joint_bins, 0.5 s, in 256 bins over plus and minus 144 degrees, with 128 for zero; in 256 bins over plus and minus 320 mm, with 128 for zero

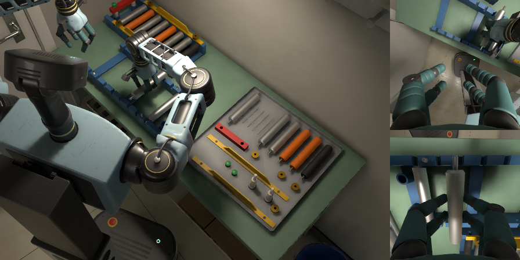R joints 91 4 -103 71 95 -79 -1, 490 36 109, -1 -1 -100, 38 93 -1, 22, tips 19 -19 130, 19 20 130, -19 20 130, -19 -19 130. L joints 124 53 -96 110 -63 103 -31, 404 202 352, 0 0 -100, 0 -100 0, 32, tips 19 24 131, 19 -24 130, -19 -24 130, -19 24 131. Torso joints 724. Base. Camera -286 -472 1264, 49 20 -85, 38 -93 0

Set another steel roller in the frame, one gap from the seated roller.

126 127 126 126 127 130 128 17 128 128 128 128 128 128 128 128 128 128 128 128 128 128 128 128 128 128 128 75 128 128 128 128 128 128 128 128 128 128 128 128 129 128 128 128
